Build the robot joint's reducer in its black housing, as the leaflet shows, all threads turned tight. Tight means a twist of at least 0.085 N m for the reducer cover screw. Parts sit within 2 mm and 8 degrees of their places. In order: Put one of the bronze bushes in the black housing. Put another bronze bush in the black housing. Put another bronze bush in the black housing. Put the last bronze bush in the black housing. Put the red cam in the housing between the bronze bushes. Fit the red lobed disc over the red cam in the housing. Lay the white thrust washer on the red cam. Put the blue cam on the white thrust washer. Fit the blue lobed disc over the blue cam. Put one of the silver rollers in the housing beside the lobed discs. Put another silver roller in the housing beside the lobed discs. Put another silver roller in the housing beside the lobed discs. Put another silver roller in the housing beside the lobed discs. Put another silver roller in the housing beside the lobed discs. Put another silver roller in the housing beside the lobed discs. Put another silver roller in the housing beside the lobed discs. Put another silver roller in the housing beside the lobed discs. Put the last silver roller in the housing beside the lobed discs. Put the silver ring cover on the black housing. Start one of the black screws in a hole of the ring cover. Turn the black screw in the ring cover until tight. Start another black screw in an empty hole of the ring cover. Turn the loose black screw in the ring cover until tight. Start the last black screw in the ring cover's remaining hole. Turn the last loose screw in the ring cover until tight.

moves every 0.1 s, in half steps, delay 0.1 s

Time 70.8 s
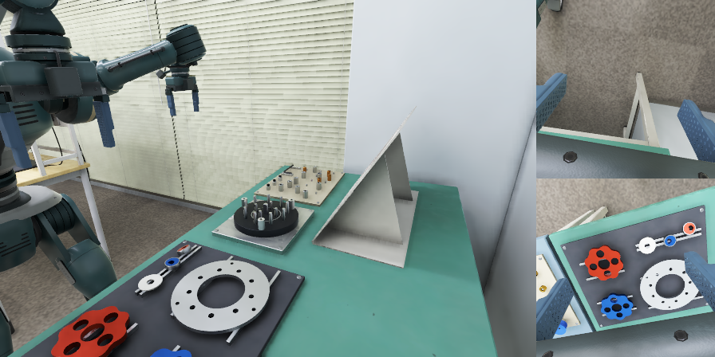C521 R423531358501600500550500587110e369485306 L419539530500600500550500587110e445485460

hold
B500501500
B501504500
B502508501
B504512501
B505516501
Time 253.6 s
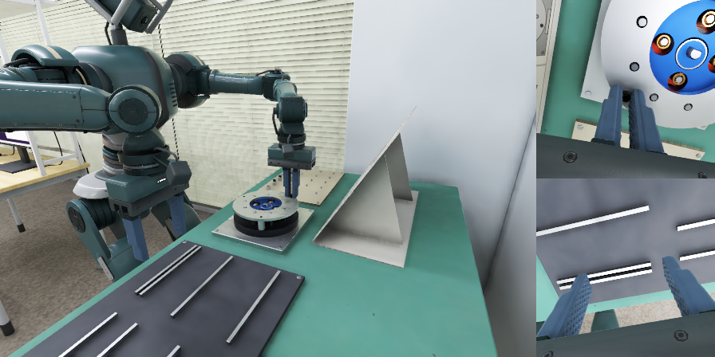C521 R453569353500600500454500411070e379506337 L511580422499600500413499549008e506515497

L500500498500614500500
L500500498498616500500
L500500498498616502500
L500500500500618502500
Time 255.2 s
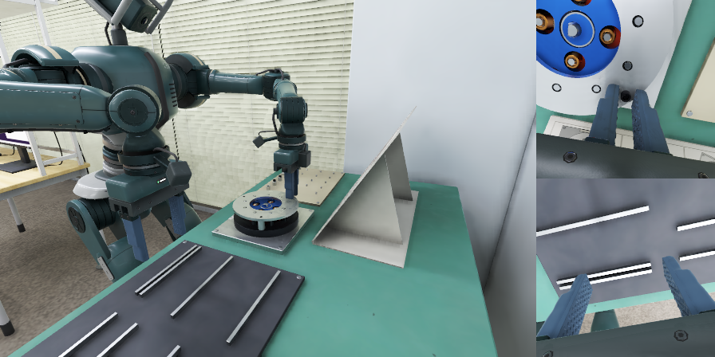C521 R453569353500600500454500411070e379506337 L511580422499600500539500592014e506514496

L500502500500384500500
L500500500500382500500
L500500500500384500500
L500500500500384500500e500496498
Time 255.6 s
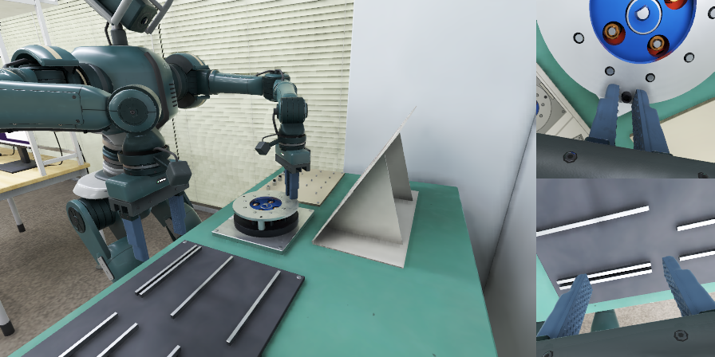C521 R453569353500600500454500411070e379506337 L511580422499600500458500591014e506515496

L500500500500384500500
L500500500500384498500
L500500500500384500500
L500500500500384500500
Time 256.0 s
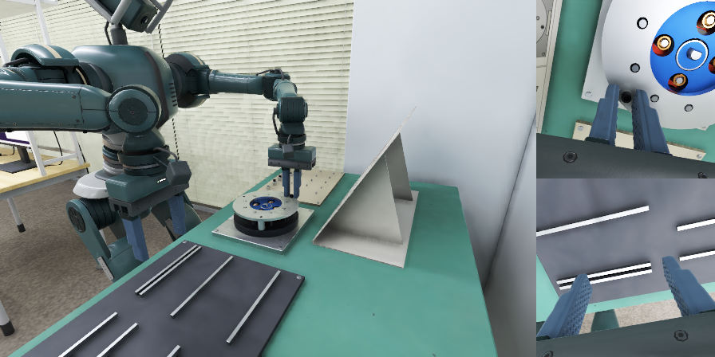C521 R453569353500600500454500411070e379506337 L511580422499600500405499530014e506515497

L500500500500384500500
L500500500500384500500
L500500500500384500500
L500500500502384500500
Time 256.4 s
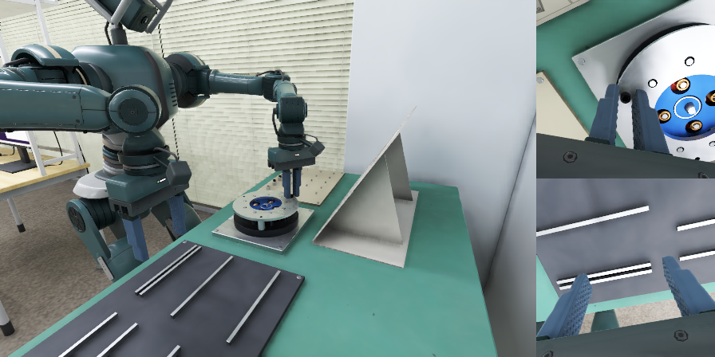C521 R453569353500600500454500411070e379506337 L511580422499600499409499459014e506515497

L498500500502384500500e500494500
L498500500500386500500
L500500500500384498500
L502500500500384500500
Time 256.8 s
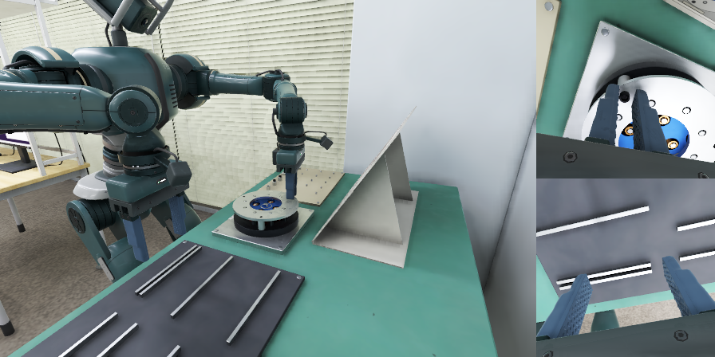C521 R453569353500600500454500411070e379507337 L510580422499600500469500405014e506515497

L500502500500384500500
L500500500500384500500
L500500500500384500500
L500500500500384500500
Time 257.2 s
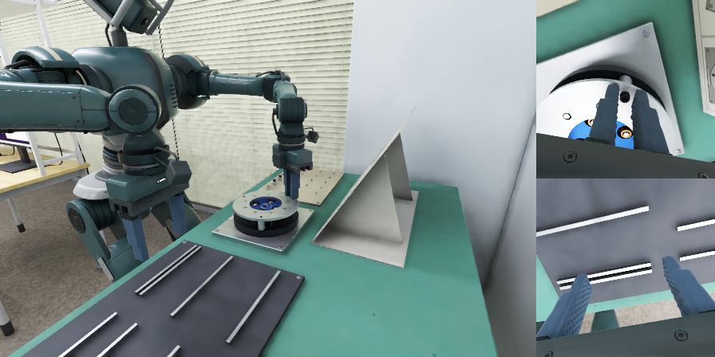C521 R453569353500600500454500411070e379507337 L511580422500600500558500419014e506516497

L500500500502392500500
L500500500500430500500
L500500500500472500500
hold
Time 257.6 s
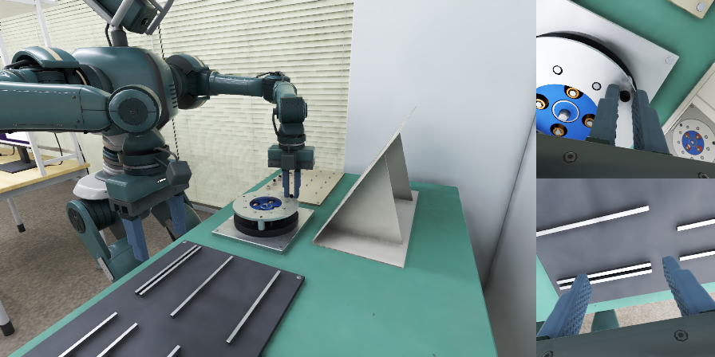C521 R453569353500600500454500411070e379507337 L511580422499600500596501473014e506516496

hold
hold
hold
L498500500
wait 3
L500500500500546500485
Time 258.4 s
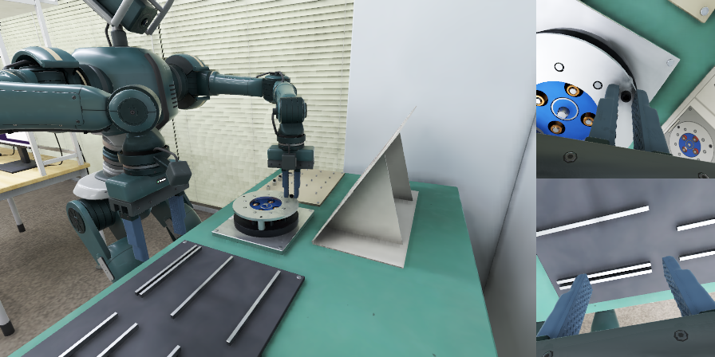C521 R453569353500600500454500411070e379507337 L510580422500600500598500478014e506516497

L500500500500592500500
L500500500500614500500
L500500500500616500500
L500500500500616502500
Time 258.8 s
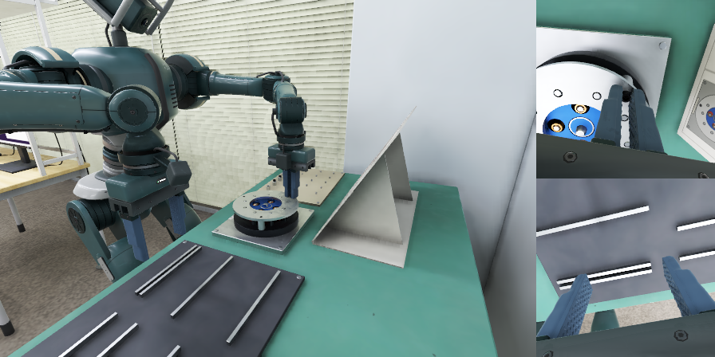C521 R453569353500600500454500411070e379507337 L510580422500600500574500433008e506516497

L500500498500616502500
L500500498500616500500
L500500498498616500500
L500500498498616500500
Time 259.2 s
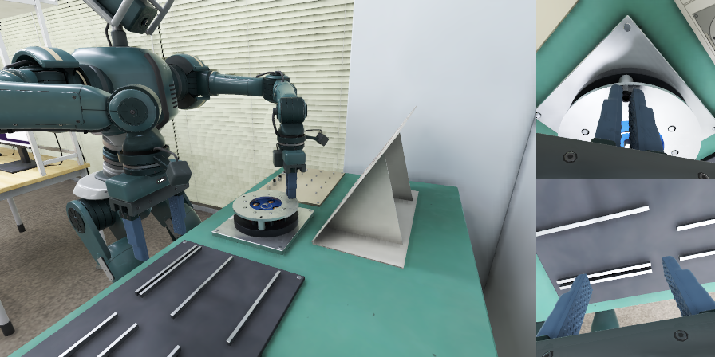C521 R453569353500600500454500411070e379507337 L510580422499600500510500401008e506516496

L500500498498614500500
L500500498498616500500e501492496
L500500498500616500500
L500500498500616500500
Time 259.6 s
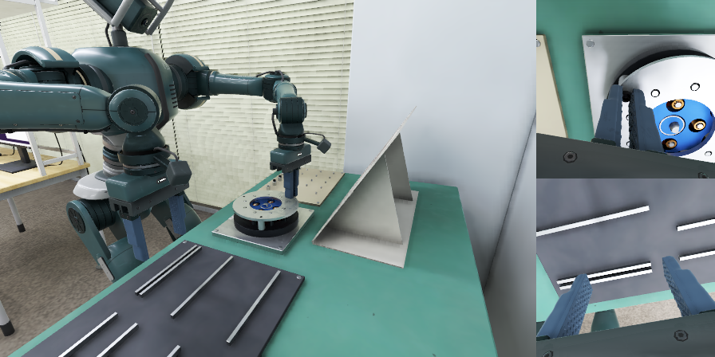C521 R453569353500600500454500411070e379507337 L510580422499600500426500433008e506515497

L500500498498616500500
L500500498498616502500
L498500498500616502500
L498500498500616500500
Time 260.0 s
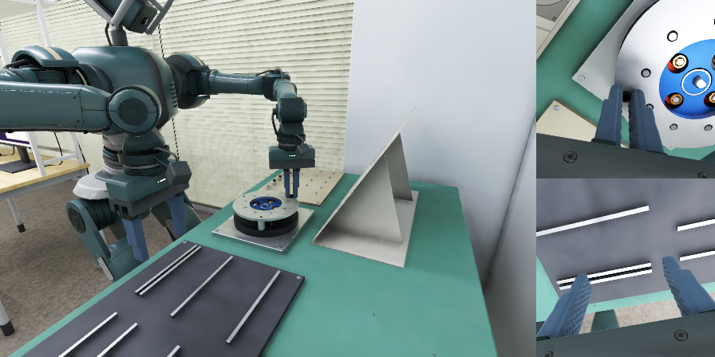C521 R453569353500600500454500411070e379507337 L511580422500600500400500499008e506515497

L498500498500616500500
L498500498500618502500
L498500498500616502500
L498500498500616502500
